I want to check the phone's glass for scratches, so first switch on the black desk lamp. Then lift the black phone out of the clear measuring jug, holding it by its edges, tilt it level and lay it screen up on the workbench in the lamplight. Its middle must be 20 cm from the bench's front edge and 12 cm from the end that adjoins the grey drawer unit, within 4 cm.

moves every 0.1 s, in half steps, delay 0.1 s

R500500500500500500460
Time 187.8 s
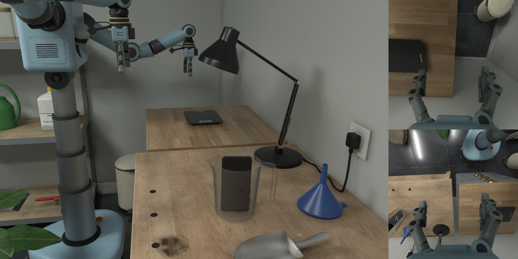C519 R436547535500600500486500599104e379482480 L489580702500600500486500599104e415547692

R501500504503502500460 L501494502
R503500513507504499460 L506486501500500497500
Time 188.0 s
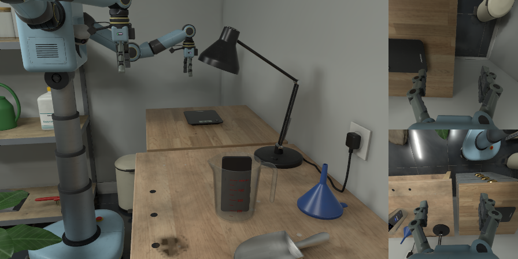C519 R436547535500600500486500599097e379482481 L490580702500600500486500599104e415547692

R507502525515508496460 L513470503502500493500
R513504538523510494460 L520454502502500490500
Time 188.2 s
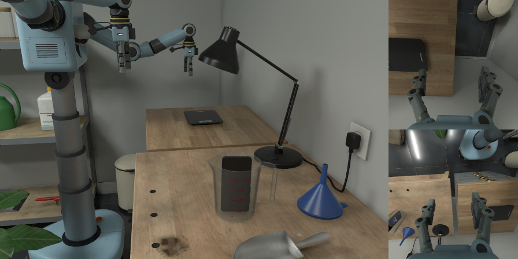C519 R437547538501600505489495599063e379484480 L491578703502600500486500599104e415546692

R518504547529514495460 L527436504502500486500
R521500552531516493460e504554492 L531426503502500486500
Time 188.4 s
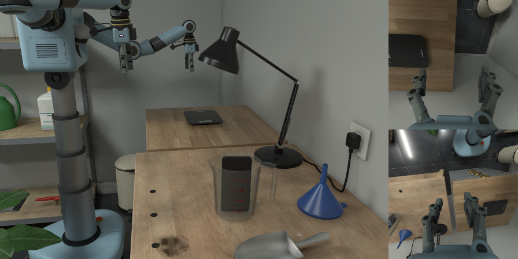C519 R438548541503599512492488599041e379489479 L493573703505600501486500599104e416545692

R521496558532516495466e502542496 L532420508502500483500
R521494561535516495500e502518496 L531418503502500483500
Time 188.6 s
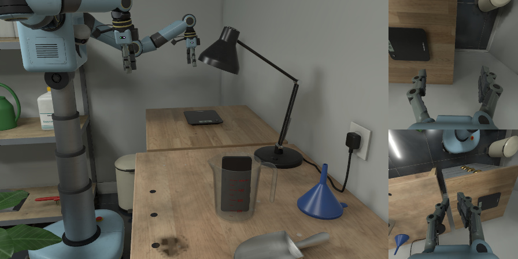C519 R441548548506597525498475597005e380496479 L497563704512599502486500599104e419540693

R520492556534516498500e501502502 L528416503502500483500
R520488556534516498500e503528500 L527414504502500483500
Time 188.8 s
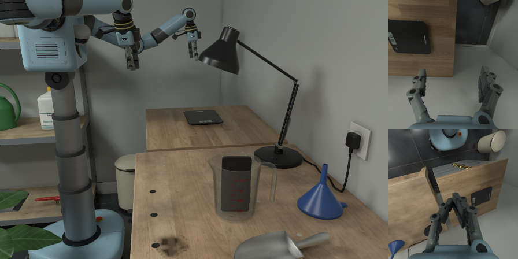C519 R442547552508594533502466594000e380496479 L499557704517599502486500599104e420538693

R520482556534516498500e503554500 L525414506503500482500
R518480555536516500500e508570504 L522414502503500482500
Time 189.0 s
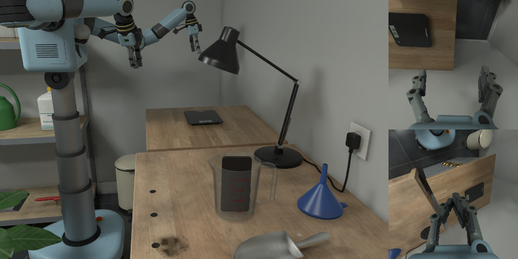C519 R444546558511589544507455589000e380498479 L502548705523597503486500599104e422534693

R519478552534514501500e511580507 L518420501503500485500
R519478549532514502500 L514430502502500486500
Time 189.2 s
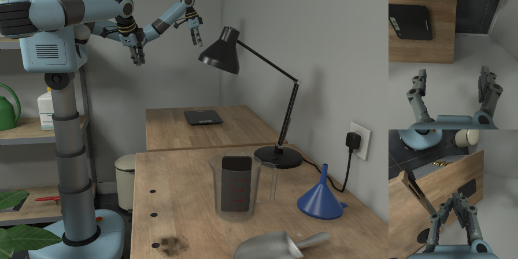C519 R447544565514582556513443581000e381509479 L505538705529595504486500599104e424529693

R517478540527512501500 L513442503501500489500
R509488531518508501500 L505466503499500493500
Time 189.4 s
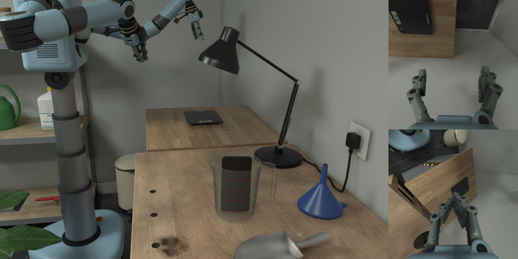C519 R448541569516576563517435574000e382516480 L506531705534594505486500599104e425526694

R507490518512504498500 L504480502
L501490502500500497500
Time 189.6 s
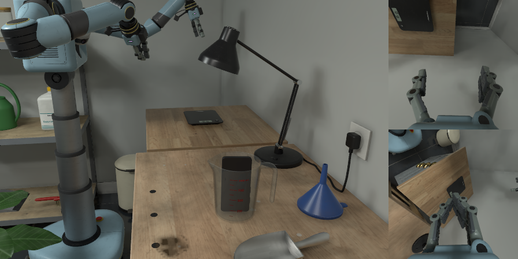C519 R449541571517574566518432571000e383517481 L507529705535594505486500599104e425525694

L500496500
hold
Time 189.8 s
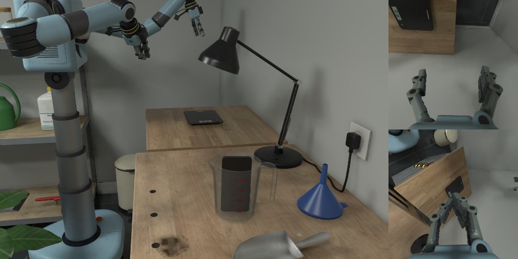C519 R449540571517573567518431570000e382517481 L507529705536593505486500599104e425524694

hold
R501500502503502503500
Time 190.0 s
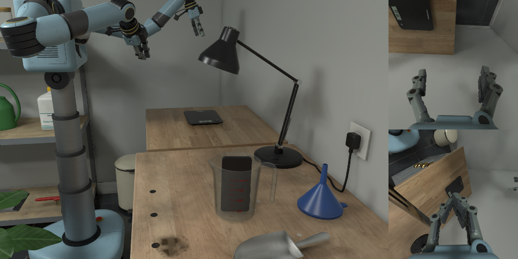C519 R449540571517573567518431570000e382517481 L507529705536593505486500599104e425524694

R505500503509506508500
R513500507518516516500
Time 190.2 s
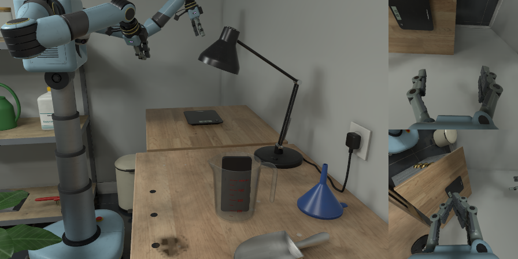C519 R450540572517571568521430568000e382518481 L507529705536593505486500599104e425524694

R522498508527524524500
R530496512538532531500
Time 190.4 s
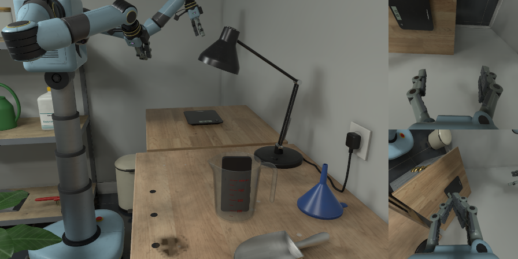C519 R451541572517568571529427562000e382519481 L507529705536593505486500599104e425524694

R536496512546538538500
R537494511550540542500
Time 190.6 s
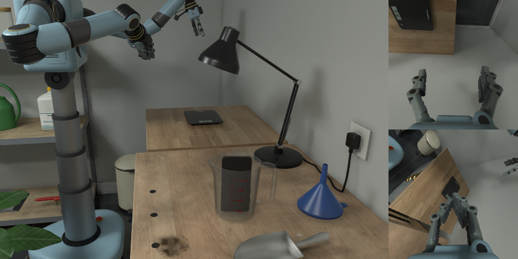C519 R455540573518559578544424547000e382521482 L507529705536593505486500599104e425524694

R538492508551540544500
R538490505549540545500
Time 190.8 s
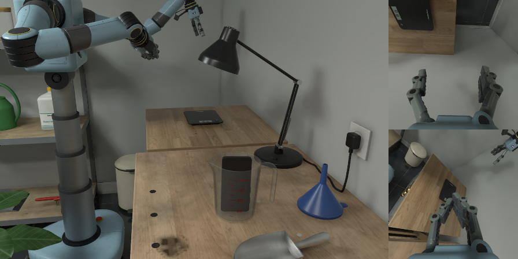C519 R459539575523545586565427521000e380525482 L507529705536593505486500599104e425524694

R538490503549540545500
R537488501551538544500
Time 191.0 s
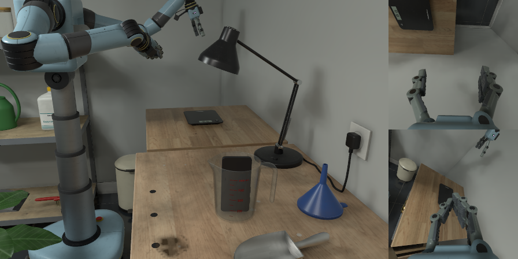C519 R463539575529534590578437499000e379527483 L507529705536593505486500599104e425524694

R534486498551538544500
R535486495552536545500
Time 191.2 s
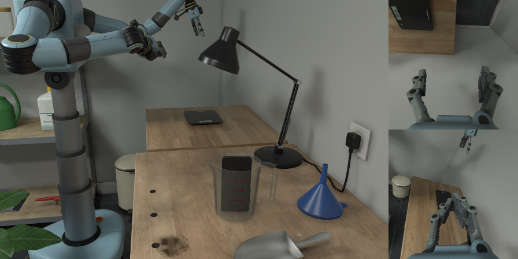C519 R467537575536522590585452478000e378529483 L507529705536593505486500599104e425524694

R533486494550534547500
R532486489552534545500
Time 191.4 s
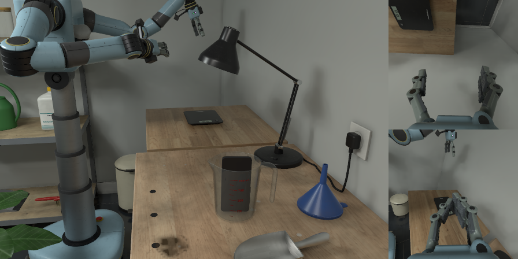C519 R470536574543515589587467464000e377530483 L507529705536593505486500599104e425524694

R530484486552532545500
R530486483553532547500
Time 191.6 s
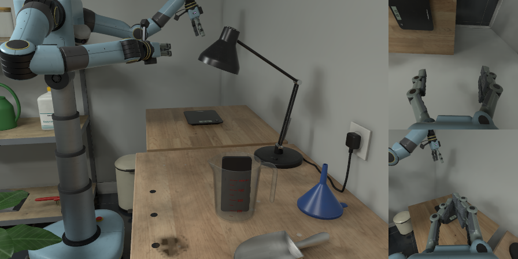C519 R473535573551506586586489449000e376532483 L507529705536593505486500599104e425524694

R529486482553530547500
R528490480553530547500
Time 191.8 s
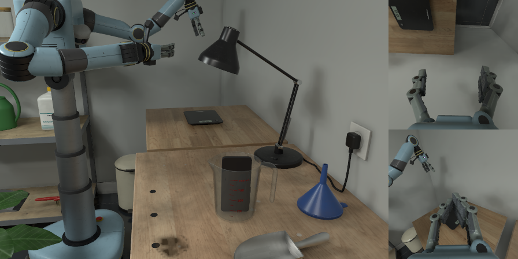C519 R477533571562499578577520439000e374534484 L507529705536593505486500599104e425524694

R526492479555528546500
R524492476555528546500
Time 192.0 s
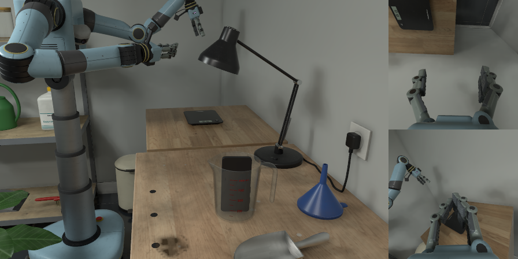C519 R479533569568496573568538438000e373534484 L507529705536593505486500599104e425524694

R524494473555526546500
R523498471556526547500
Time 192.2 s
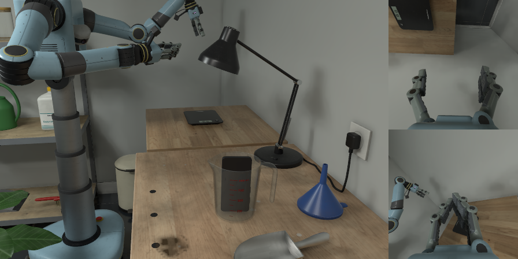C519 R483532566577495563551565444000e372536484 L507529705536593505486500599104e425524694

R521500472558526546500
R521502472556526544500
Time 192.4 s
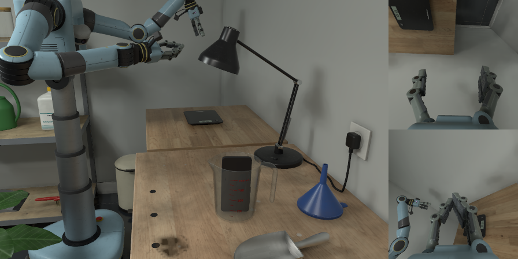C519 R484532563582495557538579452000e372536485 L507529705536593505486500599104e425524694

R520504471556526544500
R520504468556526544500
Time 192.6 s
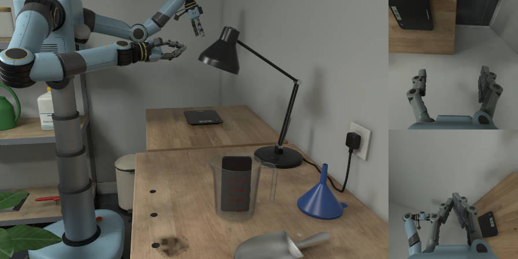C519 R487532560588498548520592467000e372538485 L507529705536593505486500599104e425524694

R520504468558526543500
R520506468558526543500
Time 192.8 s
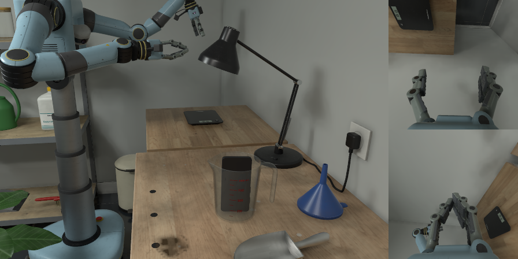C519 R489533557591504540503599486000e373538486 L507529705536593505486500599104e425524694

R520506468558526543500
R522502467558526540500
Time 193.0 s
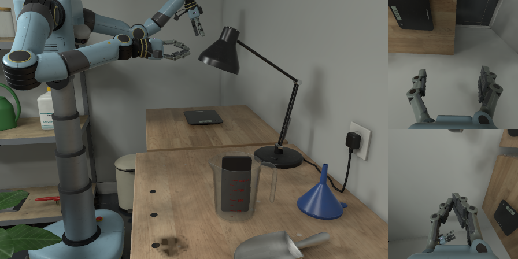C519 R491534554594510533487599507000e375540487 L507529705536593505486500599104e425524694

R522500464558528540500
R524496466556526537500
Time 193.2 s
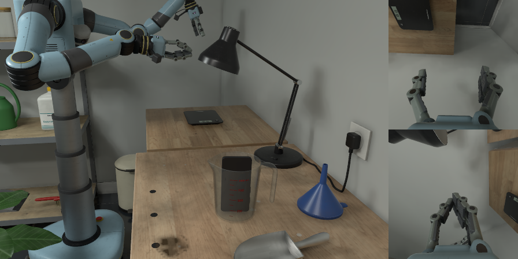C519 R494534549595520526472589535000e378540488 L507529705536593505486500599104e425524694

R520492468549524532500
R517490476537520524500
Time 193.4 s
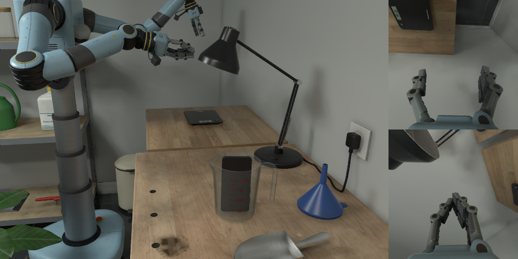C519 R496533547594525523467580549000e380540488 L507529705536593505486500599104e425524694

R512492483525514516500
R505494491515506509500
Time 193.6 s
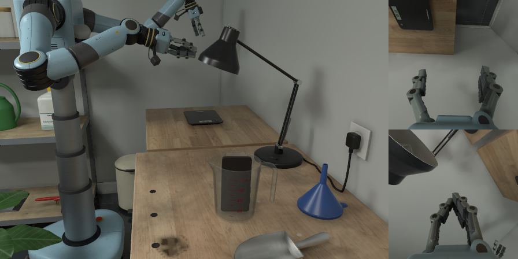C519 R498532544593531520464569562000e383541489 L507529705536593505486500599104e425524694

hold
R499498498
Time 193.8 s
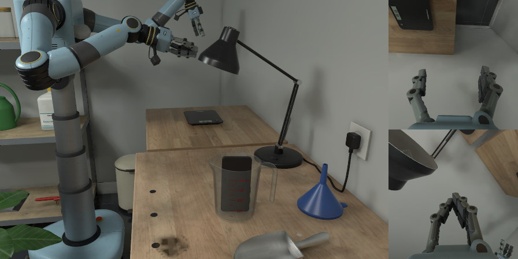C519 R498532544593532520463567565000e383540489 L507529705536593505486500599104e425524694

hold
hold
R501498502504506502500
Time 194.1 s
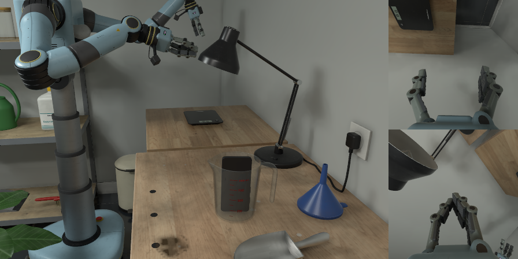C519 R498532544593531520463567565000e383540489 L507529705536593505486500599104e425524694

R503498500510512502500
R504498502515520506500
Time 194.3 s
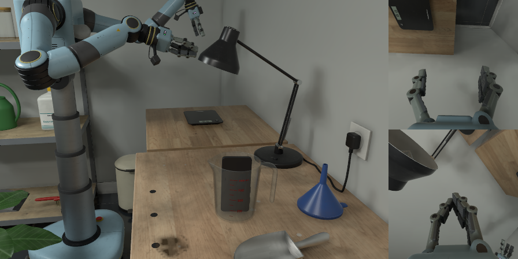C519 R498532544593532519464566566000e384541490 L507529705536593505486500599104e425524694

R506498501520524509500
R507496502522524508500
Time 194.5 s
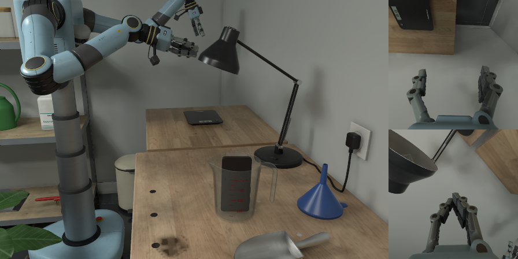C519 R499532544593533515467562571000e386546494 L507529705536593505486500599104e425524694

R506496501519522508500
R503498500512516506500
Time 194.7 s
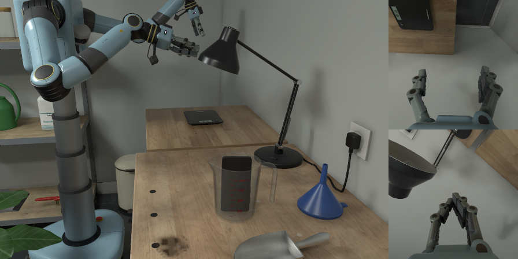C519 R500532544593535509472554580000e391554502 L507529705536593505486500599104e425524694

hold
hold
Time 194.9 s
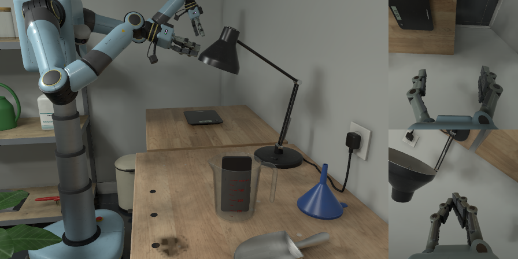C519 R500532544593537506475550583000e392555504 L507529705536593505486500599104e425524694

hold
hold
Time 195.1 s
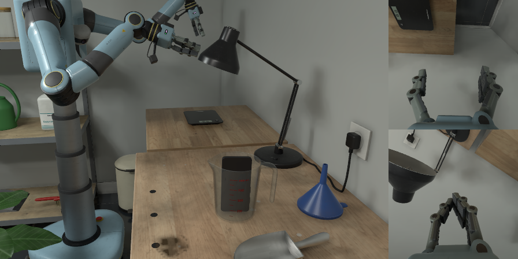C519 R500532544593537505475550583000e393556504 L507529705536593505486500599104e425524694

hold
R498504501 L500506500
R498514501e500514500 L499514498e500514500
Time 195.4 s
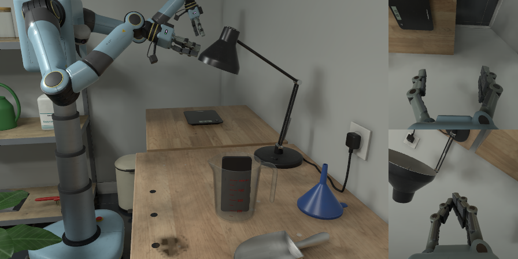C519 R500532544593537505475550583000e393556504 L507529705536593505486500599104e425524694

R500524500e500526500 L499524498e502524499
R500532500e502534499 L498532501e503534500
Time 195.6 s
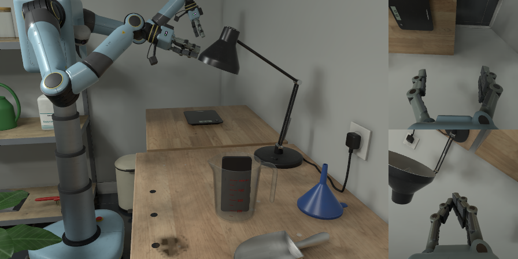C519 R500534544593537505475550583000e392557504 L507531705536593505486500599104e425525694

R500538500e500538497 L500540500e503540500
R498548501e496544498 L498548501e500548500
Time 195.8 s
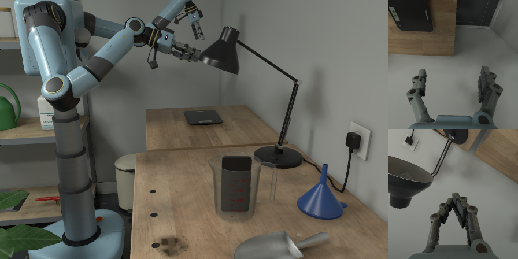C519 R500538544593537505475550583000e393560504 L507534705536593505486500599104e425529694

R500550500e494544499 L499552498e500550500
R500546500e496540498 L500546500e500544500
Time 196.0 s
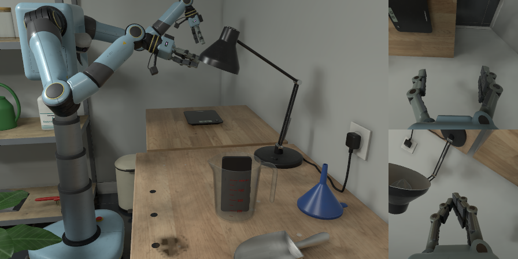C519 R500543544593537505475550583000e392565504 L507540705536593505486500599104e425534694

R499538498e499538496 L500540500e503540500
R497540500e499540496 L498540501e503542500
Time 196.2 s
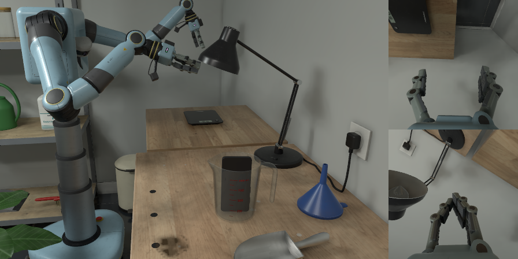C519 R500549544593537505475550583000e392571504 L507546705536593505486500599104e425541694

R498540501e502540496 L497540500e503544500
R500542500e500542497 L498544501e503544500
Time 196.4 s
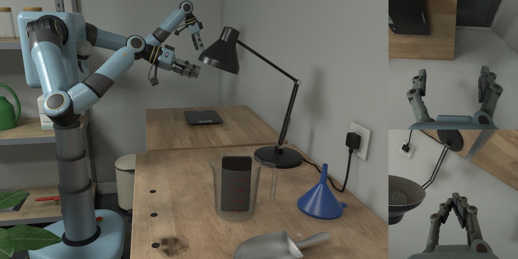C519 R500552544593537505475550583000e392573504 L507549705535593505486500599104e425543694

R500540500e502540496 L500540500e503542500
R500544500e499540496 L500544500e503544500
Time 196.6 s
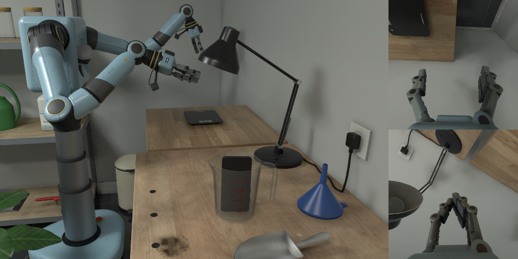C519 R500557544593537505475550583000e392579503 L507554705535593505486500599104e425550694

R498542501e499538496 L499542498e503544500
R497536500e502536496 L497538500e504540499
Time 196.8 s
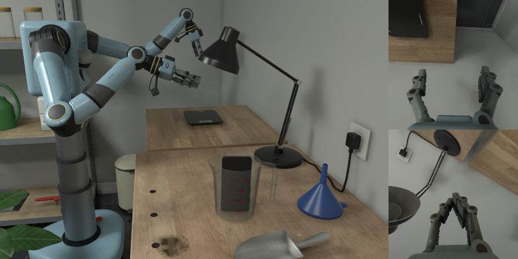C519 R500562544593537505475550583000e392583503 L507559705536593505486500599104e425555694

R498536501e503536495 L498536501e506540501
R500542500e501538494 L500540500e506542501
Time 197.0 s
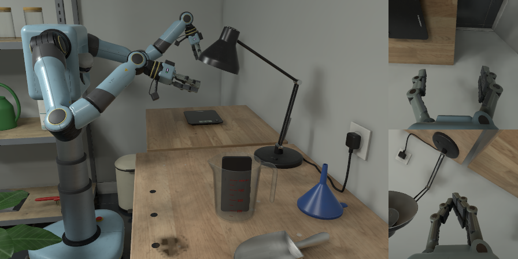C519 R500564544593537505475550583000e392585503 L507562705536593505486500599104e426557694

R500544500e501538494 L500544500e504544499
R500540500e502536493 L502544499501500502500e504544499
